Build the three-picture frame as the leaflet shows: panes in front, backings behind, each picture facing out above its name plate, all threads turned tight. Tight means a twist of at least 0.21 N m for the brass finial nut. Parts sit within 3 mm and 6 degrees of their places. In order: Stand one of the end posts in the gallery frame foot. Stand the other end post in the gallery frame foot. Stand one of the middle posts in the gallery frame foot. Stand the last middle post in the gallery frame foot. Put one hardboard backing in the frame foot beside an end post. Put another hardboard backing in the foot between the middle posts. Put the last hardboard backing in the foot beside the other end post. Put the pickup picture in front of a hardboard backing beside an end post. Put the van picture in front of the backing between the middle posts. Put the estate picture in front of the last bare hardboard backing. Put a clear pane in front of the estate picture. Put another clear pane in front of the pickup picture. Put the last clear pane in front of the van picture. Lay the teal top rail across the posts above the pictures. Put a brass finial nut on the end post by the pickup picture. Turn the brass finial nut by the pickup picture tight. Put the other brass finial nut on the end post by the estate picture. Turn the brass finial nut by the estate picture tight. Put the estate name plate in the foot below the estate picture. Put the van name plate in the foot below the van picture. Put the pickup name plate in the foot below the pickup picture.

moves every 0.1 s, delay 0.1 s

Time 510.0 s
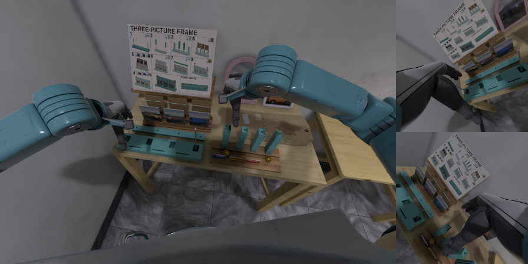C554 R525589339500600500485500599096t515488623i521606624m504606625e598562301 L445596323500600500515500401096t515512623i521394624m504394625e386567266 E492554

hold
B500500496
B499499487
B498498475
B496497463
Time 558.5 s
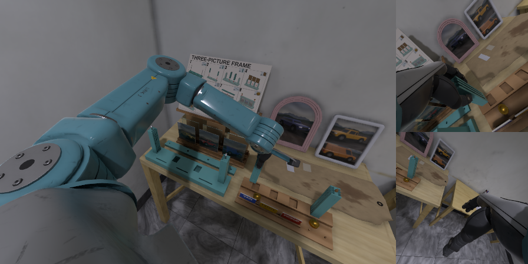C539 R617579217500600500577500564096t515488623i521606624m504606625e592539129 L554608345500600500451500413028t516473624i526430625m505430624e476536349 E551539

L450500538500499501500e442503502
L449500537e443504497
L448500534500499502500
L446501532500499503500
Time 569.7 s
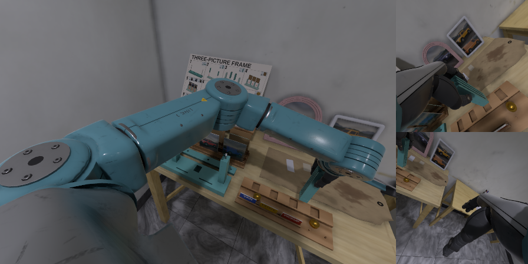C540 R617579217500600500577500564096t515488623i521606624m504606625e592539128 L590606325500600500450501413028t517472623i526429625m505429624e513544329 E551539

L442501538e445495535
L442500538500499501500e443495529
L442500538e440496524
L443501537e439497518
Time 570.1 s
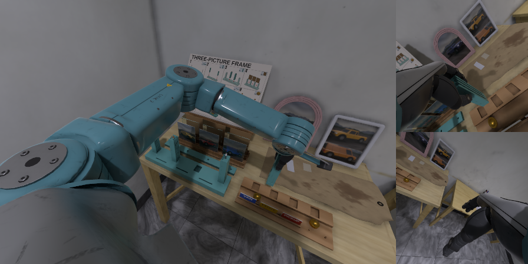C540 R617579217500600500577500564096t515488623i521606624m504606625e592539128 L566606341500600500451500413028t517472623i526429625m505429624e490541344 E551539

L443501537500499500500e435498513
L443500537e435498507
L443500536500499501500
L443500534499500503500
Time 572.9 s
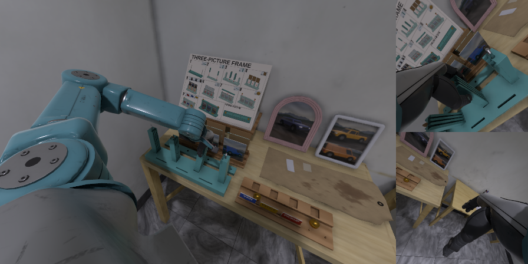C540 R617579217500600500577500564096t515488623i521606624m504606625e592539129 L504615361485599501453494412028t517472623i526429625m505429624e429543343 E551539

L495503499501500495500
L494502499501500495500
L493501499501500495500
L493501499501500495500
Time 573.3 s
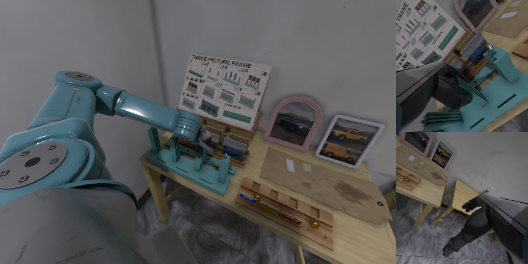C539 R617579217500600500577500564096t515488623i521606624m504606625e592539129 L502616361491600502453498412028t517472623i526429625m505429624e426543341 E551539

L493501499501500495500
L494502499501500495500
L496503499500500496500
L497505500
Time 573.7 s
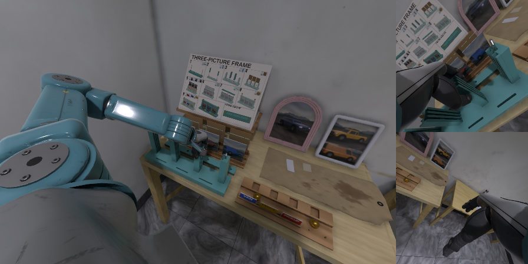C539 R617579217500600500577500564096t515488623i521606624m504606625e592539129 L500617361498600504453502412028t517472623i526429625m505429624e420544338 E551539

L498506500500500498500
L498506499
L498504499
hold
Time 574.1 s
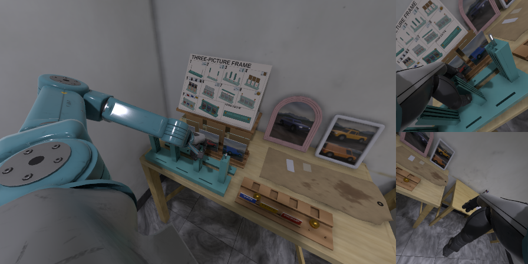C539 R617579217500600500577500564096t515488623i521606624m504606625e592539129 L499619361501600504452503412028t517472623i526429625m505429624e419544337 E551539

hold
Lt497502500i501492500m500492500
Lt494520501i501488501
Li500488501m501491501
Lt497518500i499488500m501490501
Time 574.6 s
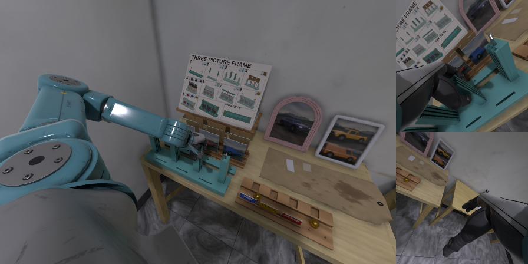C539 R617579217500600500577500564096t515488623i521606624m504606625e592539129 L499619360501600503453503412037t514475623i527423625m505424624e419544337 E551539

Lt498510500i497491500m500490501
Lt499504500i497495500m499493500
Lt499501500i497499500
Lt500499500i497501500m499499500
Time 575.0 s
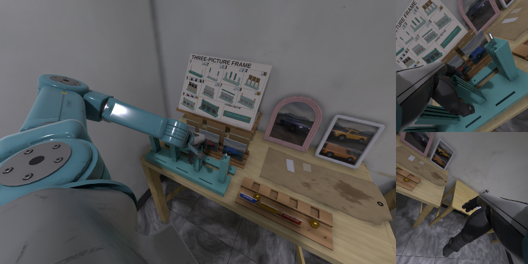C539 R617579217500600500577500564096t515488623i521606624m504606625e592539129 L499620361501600503453503412067t510494624i524411625m505413625e419544337 E551539

hold
hold
L500488500t505494500i500506500m499506500
L500474500t505488500i500511500m500511500
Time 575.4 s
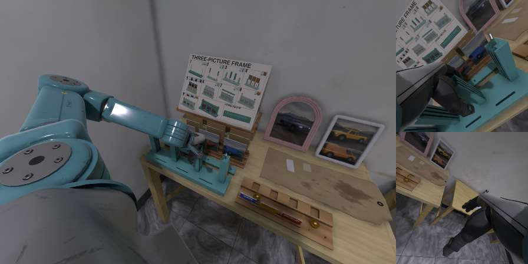C540 R617579217500600500577500564096t515488623i521606624m504606625e592539129 L499619360500600503453503412066t510494624i521412625m505412625e419544337 E551539

L502459502t504488500i500512500m500512500
L507453504t501489500i500512500m500512500
L522461514501501499500t500490500i500512500m500512500
L537475524t500491500i500512500m500512500
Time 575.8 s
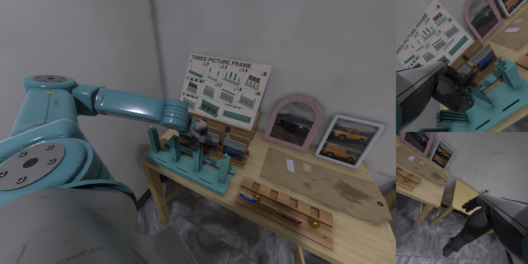C539 R617579217500600500577500564096t515488623i521606624m504606625e592539129 L501602362501600504453504412039t515480624i521426626m504426625e416543335 E551539

L547488530501501499500t500491500i500511500m500511500
L550496531502502499500t500491500i500506500m500505500e549492524
L550500532502502499500t500501500i500502500m500501500
L550500533502502498500t501496499i500506498m500503499
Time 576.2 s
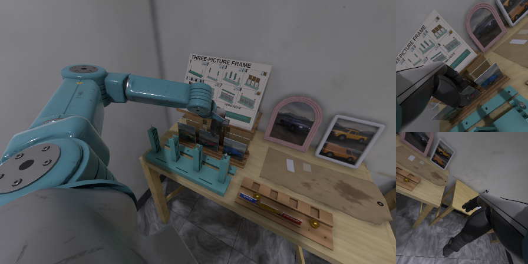C540 R617579217500600500577500564096t515488623i521606624m504606625e592539129 L520598374502600505450506413017t515470624i521438626m504437625e432540344 E551539

L551501532502502498500t500500501i500502500m500502500
L550502532t500497500
L545509529502501498500t500499500i500499500
L537517524502501498500t501490497i499506498m500504499e542507502
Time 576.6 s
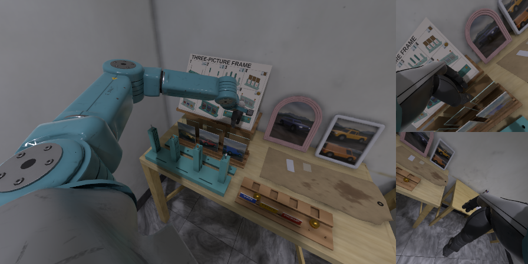C540 R617579217500600500577500564096t515488623i521606624m504606625e592539129 L541598388504600507449508414014t515469624i521440625m504439625e453539350 E551539

L523523516502501499500t500498500i500499500m500501500e529509500
L510524508e515509499
L502516503m500498500
Lm500499500
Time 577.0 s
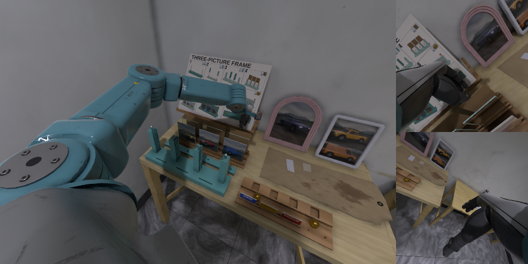C540 R617579217500600500577500564096t515488623i521606624m504606625e592540129 L550607393505600508448509415010t515466624i521440625m504440625e466542350 E551539

L499501500
hold
hold
L499510499
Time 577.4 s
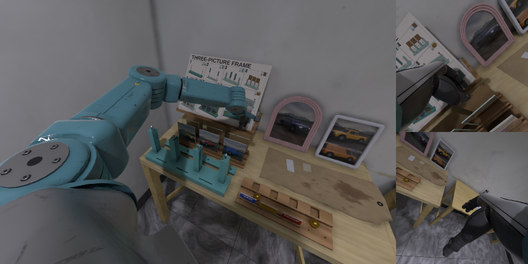C539 R617579217500600500577500564096t515488623i521606624m504606625e592539129 L550608394505600508448510415012t515466624i521439625m504440625e466543350 E551539

L498520498
L498522498
L498516499
L499508499
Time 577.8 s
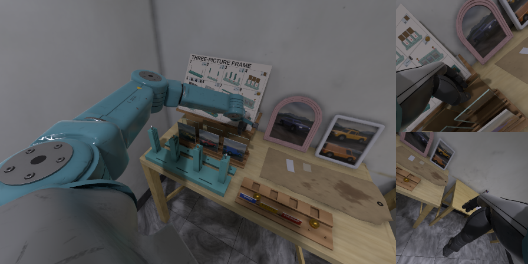C540 R617579217500600500577500564096t515488623i521606624m504606625e592539129 L549615393505600508448510415012t515466624i521439625m504440625e466546350 E551539

hold
hold
Lt500494500i500504500m500505500
Lt502487496i500508497m500508496
Lt502487496i500508497m500508496
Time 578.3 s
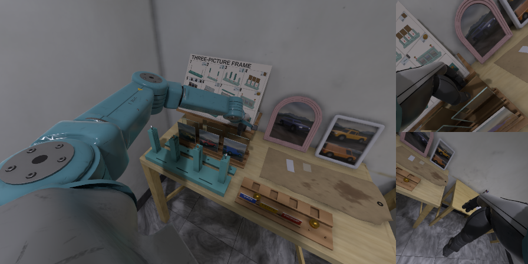C539 R617579217500600500577500564096t515488623i521606624m504606625e592539129 L549616393505600508448510415007t515464624i521441625m504442625e466547350 E551539

Lt503486495i500508497m500508496
L500500500t502487495i499508497m501507496
Lt502486494m501507496
Lt502485493
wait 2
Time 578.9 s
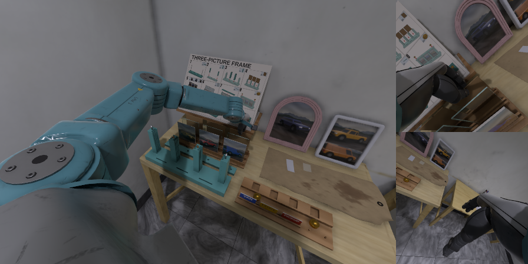C540 R617579217500600500577500564096t515488623i521606624m504606625e592539129 L549616393505600508448510415000t517457622i521445624m505446623e466547350 E551539

L500487500498500501500m500507496
L500473500496500503500
L500457500495500503500e498478501
L499447498e496476501
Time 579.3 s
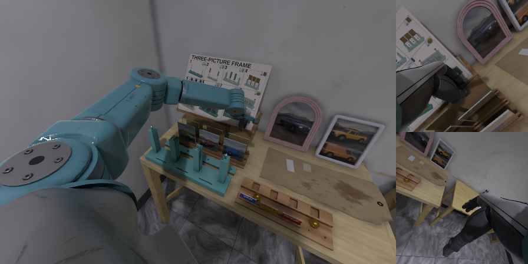C540 R617579217500600500577500564096t515488623i521606624m504606625e592539129 L549609393503600505448506415000t517457622i521444624m505446622e466544350 E551539

L499440497498500501500e491475499
L497439495499501500500e492476499
L494440492499501500500e489476498
L489443487499501500500
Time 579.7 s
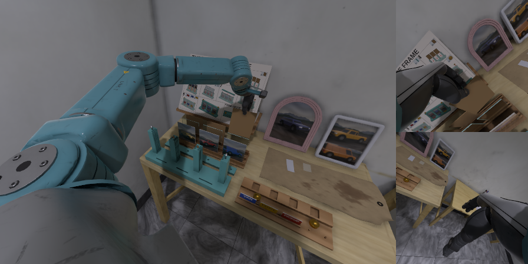C539 R617579217500600500577500564096t515488623i521606624m504606625e592539129 L548584391502600502447503415000t517457622i521444624m505446622e463534350 E551539

L478455477
L467469467499501500500
L460484460
L457494458
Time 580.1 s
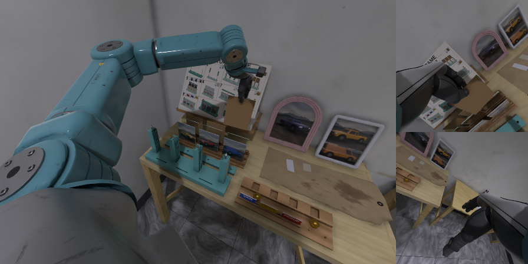C539 R617579217500600500577500564096t515488623i521606624m504606625e592539129 L537567380503600502446503416000t517457622i521444624m505446622e452528349 E551539

L456500457499500500500
L457501458
L464503464499501500500
L472504472
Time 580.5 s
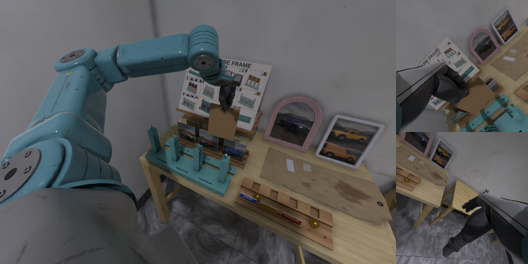C539 R617579217500600500577500564096t515488623i521606624m504606625e592539129 L520566362504600502446504416000t517457622i521444624m505446622e434532345 E551539

L482507482
L491510490
L497508496
L499503498499500500500
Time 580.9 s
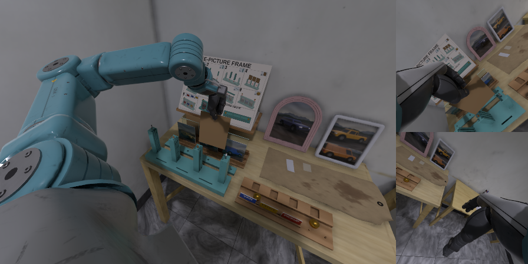C539 R617579217500600500577500564096t515488623i521606624m504606625e592539129 L513569356504600501445503416000t517457622i521444624m505446622e426535341 E551539

L500500500499500500500
hold
hold
hold
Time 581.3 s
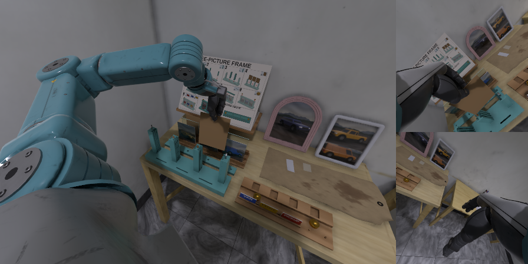C539 R617579217500600500577500564096t515488623i521606624m504606625e592539129 L513569356504600500445502416000t517457622i521444624m505446622e425535341 E551539

L500506500502503499500
L499512500503505497500
L498514500504506496500
L499513499504506497500
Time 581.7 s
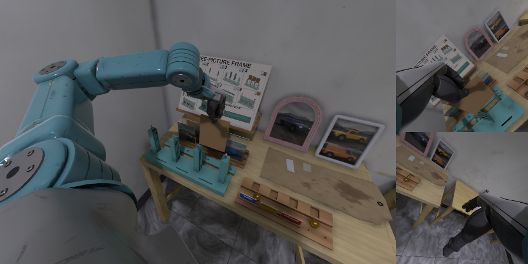C539 R617579217500600500577500564096t515488623i521606624m504606625e592539129 L513573356506600503441506419000t517457622i521444624m505446622e423537340 E551539

L500512499
L500511500
L500511500
L500510500
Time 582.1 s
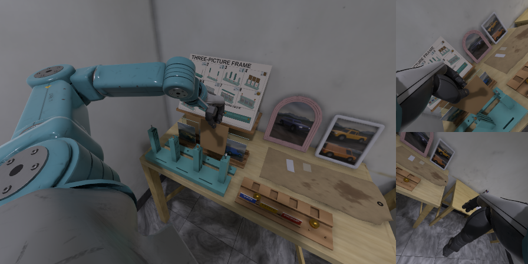C539 R617579217500600500577500564096t515488623i521606624m504606625e592539129 L513578356508599506438510422000t517457622i521444624m505446622e420539338 E551539

L500507500
L500502500
hold
hold
L500516500
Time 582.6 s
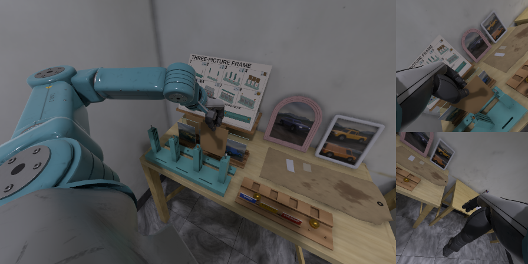C539 R617579217500600500577500564096t515488623i521606624m504606625e592539129 L513580356508600505438509422000t517457622i521444624m505446622e420539338 E551539

L500534500500501500500
L499549500
L499553500
L500548499
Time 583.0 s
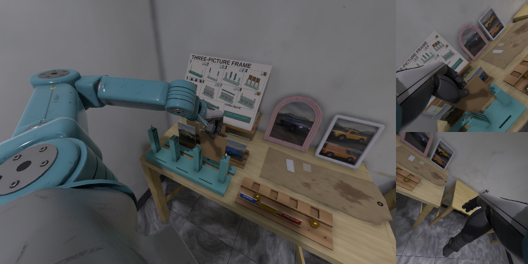C539 R617579217500600500577500564096t515488623i521606624m504606625e592539129 L513592356508600505438509422000t517457622i521444624m505446622e420541338 E551539

L500538499
L500526500500501499500
L499517500
L499509500
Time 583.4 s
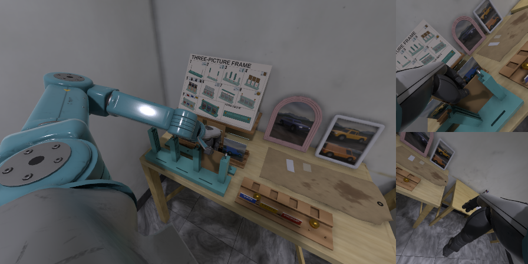C540 R617579217500600500577500564096t515488623i521606624m504606625e592539129 L513609356509599505437510423000t517457622i521444624m505447622e422543339 E551539

L500503500
hold
hold
Lt499504500i500496500m500495501
Lt499506500i499496500
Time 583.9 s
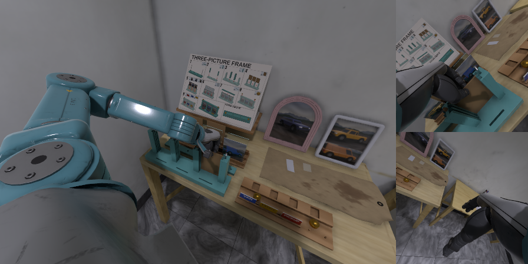C539 R617579217500600500577500564096t515488623i521606624m504606625e592539129 L513611355509599505437510423000t517457622i521444624m505447622e422544340 E551539

Lt500505500i499496500m500496500
Lt500507500i499496500m500495501
Lt498510501i500498500
Lt497512502i501500501m500499502
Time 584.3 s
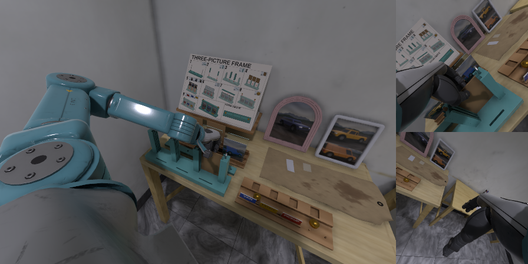C539 R617579217500600500577500564096t515488623i521606624m504606625e592539129 L513611355509599505437510423007t517463622i520439624m505441622e422544340 E551539

Li501503500
Lt498506501
Lt499504501i500502501m499501501
Li500501501
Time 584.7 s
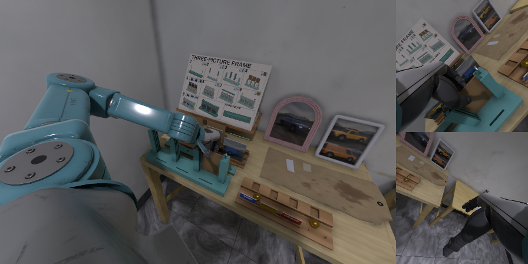C539 R617579217500600500577500564096t515488623i521606624m504606625e592539129 L513611355509599505437510423019t514474624i521441624m505440624e422544340 E551539

Li500500501
hold
hold
L500485501t502492500i500499500m500499500
L501472506
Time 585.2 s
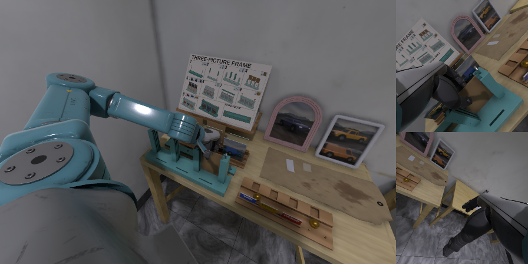C539 R617579217500600500577500564096t515488623i521606624m504606625e592539129 L513611355509599505437510423021t513477624i521441626m504441625e422544340 E551539

L505468524501498501500t501493500i500499500
L509474544501496501500i500501500
L511485558500495501500t500497500i500499500
L512495564501495501500
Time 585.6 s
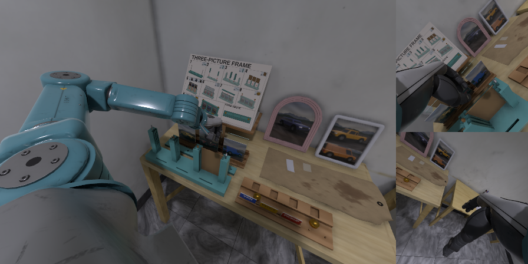C539 R617579217500600500577500564096t515488623i521606624m504606625e592539129 L514599365508599506439510421014t515469625i521440626m504440625e423542340 E551539

L513499566501495501500i500499500
L513501566501495501500
L512507563502495500500e533498512
L510515555502496500500
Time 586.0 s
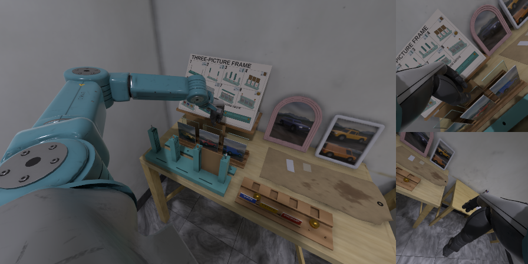C539 R617579217500600500577500564096t515488623i521606624m504606625e592539129 L519598392506600507445509417012t515467624i521439625m504440625e434541345 E551539

L506521536
L502525517
L500518505
L500508501
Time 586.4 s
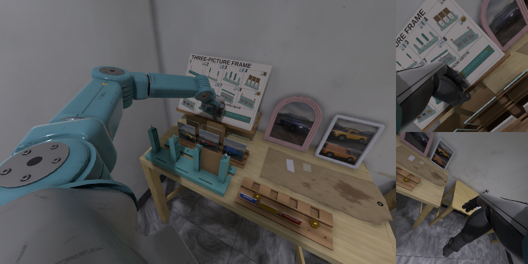C540 R617579217500600500577500564096t515488623i521606624m504606625e592539129 L522606408506600508448510415012t515467624i521439625m504440625e445543348 E551539

hold
hold
hold
L498510499500499501500
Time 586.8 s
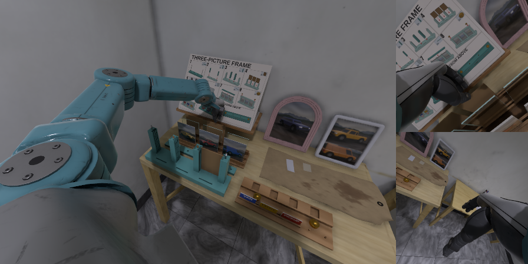C539 R617579217500600500577500564096t515488623i521606624m504606625e592539129 L522608409506599508448510415012t515467624i521439625m504440625e445543349 E551539

L497519498
L498521497
L499516498
L500509499
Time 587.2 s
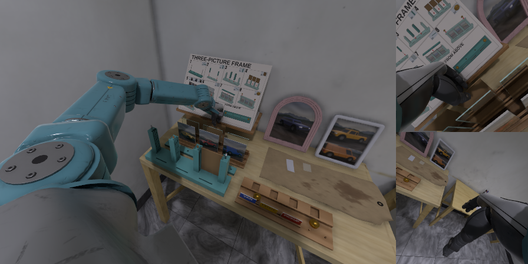C540 R617579217500600500577500564096t515488623i521606624m504606625e592539129 L521613408505600508448510415012t515467624i521439625m504440625e446545349 E551539

hold
hold
hold
Lt502487496i500508497m501508496
Lt502486496
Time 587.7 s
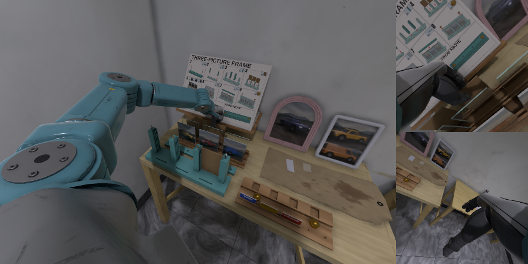C539 R617579217500600500577500564096t515488623i521606624m504606625e592539129 L521616408505600508448510415012t515467624i521439625m504440625e446546349 E551539

Lt502487496i500508497m500508496
Lt501489497i500508497m500507496
Lt501488496m500507496
hold
Lt501488495
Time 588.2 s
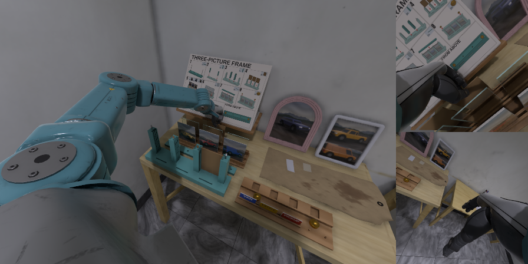C540 R617579217500600500577500564096t515488623i521606624m504606625e592539129 L521616408505600508448510415000t517458623i522445624m504446622e446546349 E551539

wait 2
L500488500498500501500
L500473501496500502500
L500457500496501502500
L498448498497501502500e495481500
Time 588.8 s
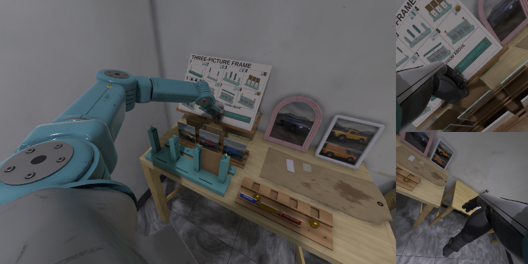C540 R617579217500600500577500564096t515488623i521606624m504606625e592539129 L521609408503600505448506415000t517458623i522445624m504446622e446544349 E551539

L498441497e492480498
L497439495500500500500e490482497
L494440492500500499500e488486496
L489444487500501499500e485487496
